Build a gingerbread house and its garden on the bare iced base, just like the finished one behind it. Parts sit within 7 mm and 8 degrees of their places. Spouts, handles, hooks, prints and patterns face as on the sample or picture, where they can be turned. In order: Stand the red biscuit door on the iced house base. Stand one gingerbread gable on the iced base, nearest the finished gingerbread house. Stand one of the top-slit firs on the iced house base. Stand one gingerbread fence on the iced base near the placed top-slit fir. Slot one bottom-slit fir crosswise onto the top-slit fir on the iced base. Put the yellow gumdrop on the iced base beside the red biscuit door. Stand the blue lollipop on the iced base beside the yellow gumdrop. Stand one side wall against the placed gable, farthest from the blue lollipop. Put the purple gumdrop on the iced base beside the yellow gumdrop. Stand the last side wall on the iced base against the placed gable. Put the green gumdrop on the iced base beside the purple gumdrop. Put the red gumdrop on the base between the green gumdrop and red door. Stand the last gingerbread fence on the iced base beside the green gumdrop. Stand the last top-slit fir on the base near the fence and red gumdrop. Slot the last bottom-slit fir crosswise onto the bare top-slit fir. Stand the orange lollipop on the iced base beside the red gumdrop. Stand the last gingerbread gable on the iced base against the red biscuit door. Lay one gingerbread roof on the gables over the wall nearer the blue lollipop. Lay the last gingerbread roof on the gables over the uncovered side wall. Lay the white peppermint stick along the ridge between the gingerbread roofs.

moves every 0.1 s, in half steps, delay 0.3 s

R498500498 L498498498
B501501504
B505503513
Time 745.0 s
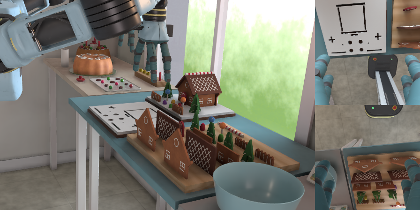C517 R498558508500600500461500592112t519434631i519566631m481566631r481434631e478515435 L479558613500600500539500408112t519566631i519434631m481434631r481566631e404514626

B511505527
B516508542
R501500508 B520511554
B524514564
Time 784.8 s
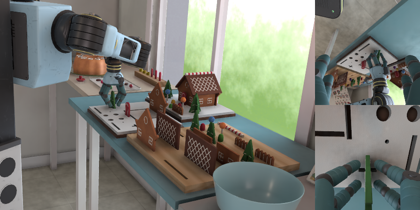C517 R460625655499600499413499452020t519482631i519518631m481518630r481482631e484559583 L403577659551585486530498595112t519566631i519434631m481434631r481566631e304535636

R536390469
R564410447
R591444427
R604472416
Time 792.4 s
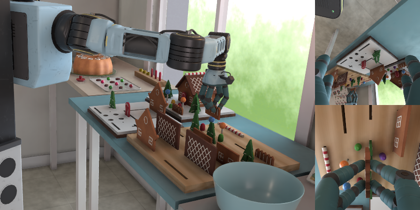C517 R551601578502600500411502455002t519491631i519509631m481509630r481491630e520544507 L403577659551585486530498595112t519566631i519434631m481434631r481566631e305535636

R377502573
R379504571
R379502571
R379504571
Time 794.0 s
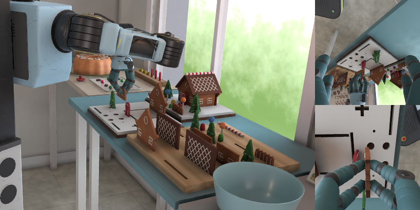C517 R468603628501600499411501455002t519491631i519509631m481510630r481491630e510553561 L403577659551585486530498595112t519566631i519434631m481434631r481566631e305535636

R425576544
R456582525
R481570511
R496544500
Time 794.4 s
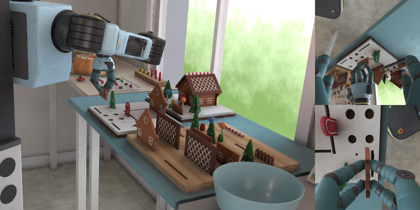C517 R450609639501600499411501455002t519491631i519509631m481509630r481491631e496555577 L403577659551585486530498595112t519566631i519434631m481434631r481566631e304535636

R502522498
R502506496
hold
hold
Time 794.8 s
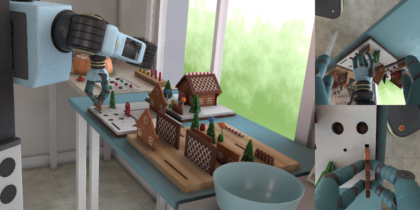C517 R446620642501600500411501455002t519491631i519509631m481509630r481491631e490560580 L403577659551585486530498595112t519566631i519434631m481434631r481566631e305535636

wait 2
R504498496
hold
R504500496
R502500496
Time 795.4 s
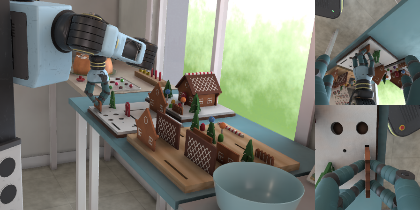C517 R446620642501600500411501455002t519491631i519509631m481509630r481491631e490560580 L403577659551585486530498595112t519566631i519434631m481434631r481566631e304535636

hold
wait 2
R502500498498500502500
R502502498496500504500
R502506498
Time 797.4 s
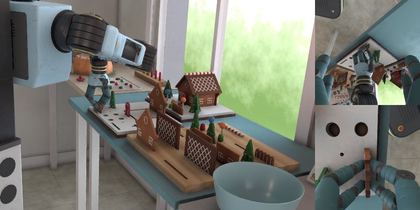C517 R446624642499600498411498455002t519491631i519509631m481510630r481491631e489562579 L403577659551585486530498595112t519566631i519434631m481434631r481566631e305535636

Ri500508499m500508500r500492500
Rt500495500i500505500m500505500r500495500
hold
R500486498
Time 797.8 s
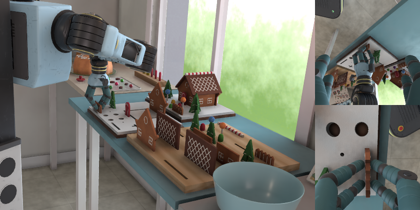C517 R446624642499600498411498455010t519487631i519513631m481513631r481487631e489562579 L403577659551585486530498595112t519566631i519434631m481434631r481566631e305535636

R502462496
R509430491
R522404478
R545398461
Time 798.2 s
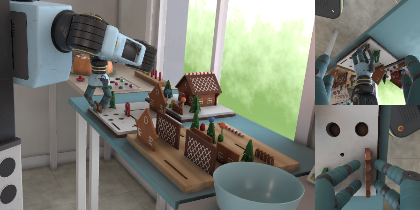C517 R446624642499600498411498455020t519482631i519518631m481518631r481482631e489562579 L403577659551585486530498595112t519566631i519434631m481434631r481566631e305535636

R568416439
R589444423
R602470412
R608488408
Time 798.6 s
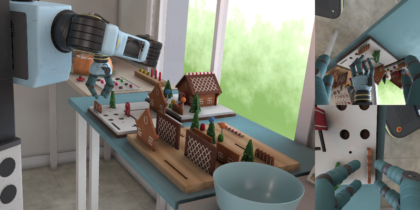C517 R449610639499600499411498455020t519482631i519518631m481518631r481482631e495556577 L403577659551585486530498595112t519566631i519434631m481434631r481566631e304535636

R607494406
R607496406
R607496406
R609498406
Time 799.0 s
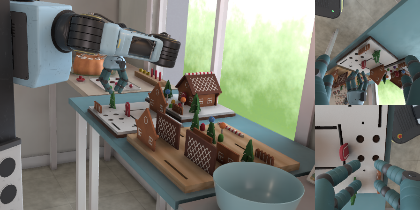C517 R465603626499600500411499455020t519482631i519518631m481518631r481482631e509554563 L403577659551585486530498595112t519566631i519434631m481434631r481566631e304535636

R609498406
R607498406500500498500
R608496408
R608498408
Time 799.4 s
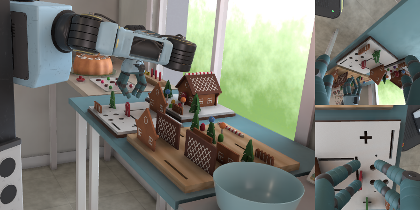C517 R483602610499600499411498455020t519482631i519518631m481518631r481482631e519552542 L403577659551585486530498595112t519566631i519434631m481434631r481566631e304535636

R606498408
R606496408
R606496408
R606496408
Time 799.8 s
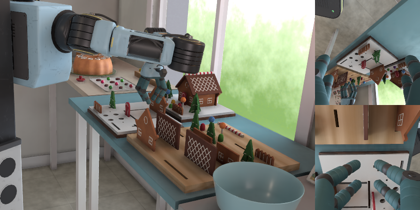C517 R502602595499600500411499455020t519482631i519518631m481518631r481482631e521548521 L403577659551585486530498595112t519566631i519434631m481434631r481566631e304535636

R606496408
R606496408
R604496408
R604496408500500498500
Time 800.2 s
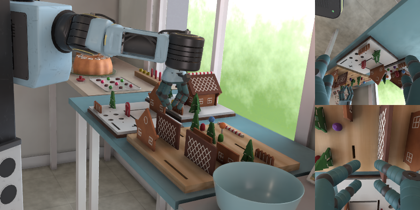C517 R520602579499600500411499455020t519482631i519518631m481518631r481482631e518543503 L403577659551585486530498595112t519566631i519434631m481434631r481566631e305535636

R604496410
R606496410
R606494410
R604496410
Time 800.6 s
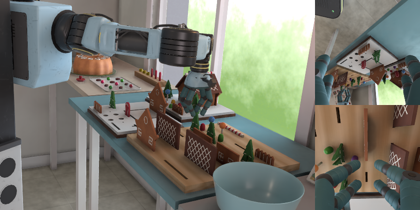C517 R539601564499600500411499454020t519482631i519518631m481518631r481482631e514538492 L403577659551585486530498595112t519566631i519434631m481434631r481566631e305535636

R604500410
R592508419
R572522439
R543526461
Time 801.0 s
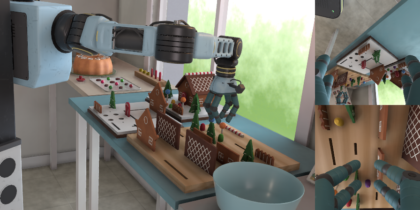C517 R557600548499600500411499455020t519482631i519518631m481518631r481482631e511536488 L403577659551585486530498595112t519566631i519434631m481434631r481566631e305535636

R521520480
hold
hold
R496498500500502498500
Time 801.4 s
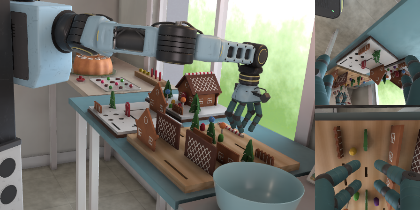C517 R571603537499600500411499455020t519482631i519518631m481518631r481482631e512537489 L403577659551585486530498595112t519566631i519434631m481434631r481566631e305535636

hold
hold
hold
hold
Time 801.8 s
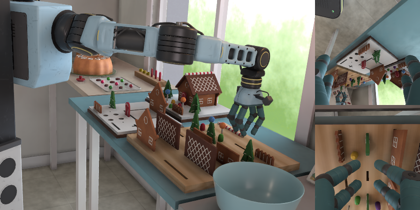C517 R572604536500600500411500455020t519482631i519518631m481518631r481482631e512537490 L403577659551585486530498595112t519566631i519434631m481434631r481566631e305535636

hold
R496498502
R494498502
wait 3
R498520500500498500500
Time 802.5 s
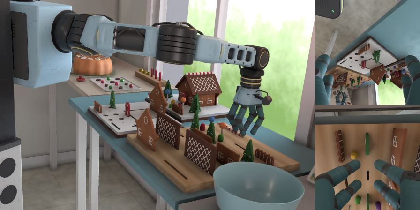C517 R572604536500600500411500455020t519482631i519518631m481518631r481482631e512537489 L403577659551585486530498595112t519566631i519434631m481434631r481566631e305535636

R498544500
R498570500
R498578498
R498568498
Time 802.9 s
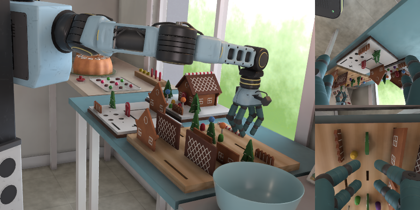C517 R572606536500600500411500455020t519482631i519518631m481518631r481482631e512537489 L403577659551585486530498595112t519566631i519434631m481434631r481566631e305535636

R498550498
R498526498
hold
hold
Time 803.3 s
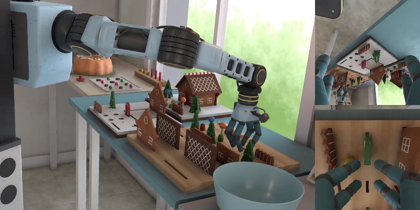C517 R572619536500600500411500454020t519482631i519518631m481518631r481482631e514540492 L403577659551585486530498595112t519566631i519434631m481434631r481566631e305535636

hold
Rt500505500i500494500m500496500r500505500
hold
Rt500505500
Rt500505500i500494500m500496500r500505500
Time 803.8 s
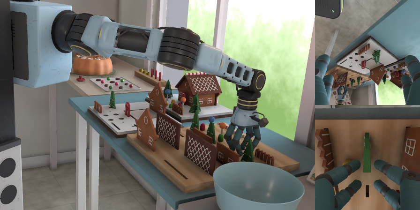C517 R572621536500600500411500454020t519482631i519518631m481518631r481482631e514540493 L403577659551585486530498595112t519566631i519434631m481434631r481566631e305535636

Rt500505500i500494500m500496500r500505500
Rt500505500i500494500r500505500
Rt500501500i500499500m500496501r500505500
Rm500496500r500505500
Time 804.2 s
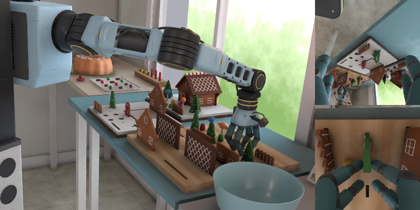C517 R572621536500600500411500454008t519488631i519512631m481514631r481487631e514540493 L403577659551585486530498595112t519566631i519434631m481434631r481566631e305535636

Rm500496500r500505500
Ri500499499m500495500
Rm500495500
Rt500505498i500492497m500494498r500506497
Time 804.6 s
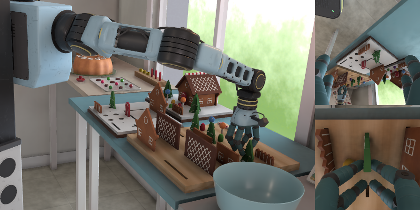C517 R572621536500600500411500454005t519489632i519510632m481510631r481493631e514540493 L403577659551585486530498595112t519566631i519434631m481434631r481566631e305535636

Rt500509496i500486494m500489494r500512494
Rt500512494i500481491m500485491r500516490
R498496500t500511495i500483492
R498484500i500483492r500515492
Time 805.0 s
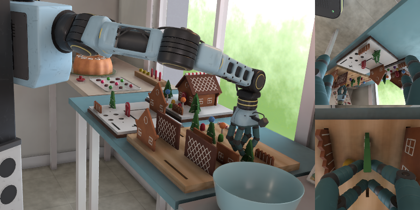C517 R572621536500600500411500454004t519490631i519510632m481507632r481494632e514540493 L403577659551585486530498595112t519566631i519434631m481434631r481566631e305535636

R496464500
R494438502
R487416511502498500500
R466408531500492500500
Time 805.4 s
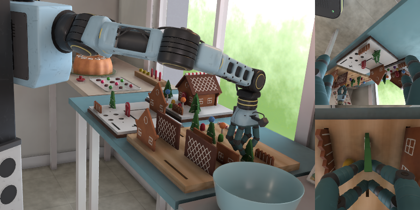C517 R572620536500600500411500454002t519491631i519509631m481507630r481496630e514540493 L403577659551585486530498595112t519566631i519434631m481434631r481566631e305535636

R444412550500484500500
R421434572500474500500
R408458585500466500500
R403478593500462502500
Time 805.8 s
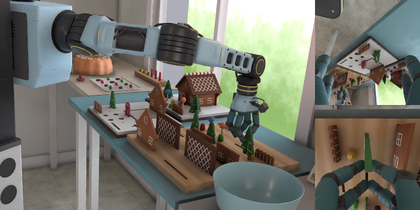C517 R570608538500600501412500453001t519491631i519509631m481506630r481496630e512537490 L403577659551585486530498595112t519566631i519434631m481434631r481566631e305535636

R399488596500460502500
R399494596500460502500
R397494596500460502500
R397494596502460502500
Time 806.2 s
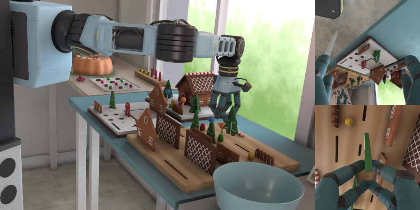C517 R556599552501600500421501439001t519491631i519509631m481506630r481496630e512536489 L403577659551585486530498595112t519566631i519434631m481434631r481566631e305535636

R399494596502460502500
R399494594502460502500
R399494594500460502500e526532580
R399492594500460502500e525526590
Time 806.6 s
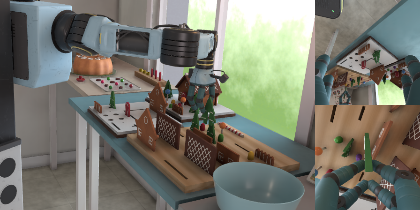C517 R541598566501600500435500424001t519491631i519509631m481506630r481496630e515540495 L403577659551585486530498595112t519566631i519434631m481434631r481566631e305535636

R399492594500460500500e519528601
R401492593502462500500e514526603
R399492594502462500500e506526610
R401494593502462502500e497524619
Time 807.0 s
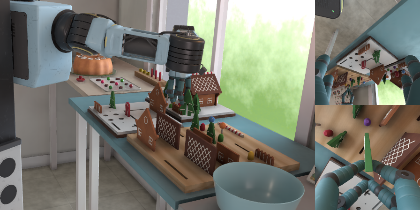C517 R521597585500600500458500409001t519491631i519509631m481506630r481496630e520545508 L403577659551585486530498595112t519566631i519434631m481434631r481566631e305534636

R401492593500460502500
R400492591500460502500
R400492591502460500500
R400494591502462500500
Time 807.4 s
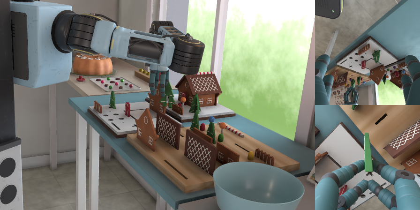C517 R504596601500600500480500402001t519491631i519509631m481506630r481496630e521550527 L403577659551585486530498595112t519566631i519434631m481434631r481566631e305535636

R398494592502462500500
R401492593502462500500
R401492593502460500500
R401492593502460502500
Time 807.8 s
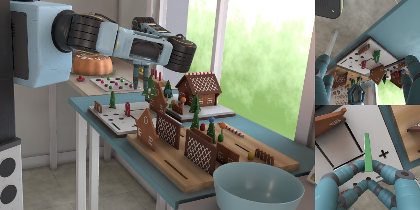C517 R487595618500600499504499400001t519491631i519509631m481506630r481496630e517552548 L403577659551585486530498595112t519566631i519434631m481434631r481566631e305535636

R400494591502460502500
R402498589502464502500
R410506585504468500500
R432518563504480500500
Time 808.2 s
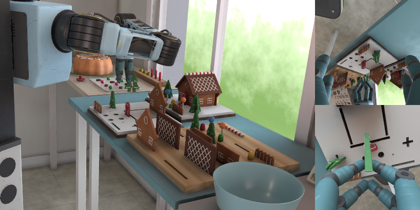C517 R470594634500600499527499404001t519491631i519509631m481506630r481496630e506551568 L403577659551585486530498595112t519566631i519434631m481434631r481566631e304535636

R459530539
R485524515
R498514504
hold
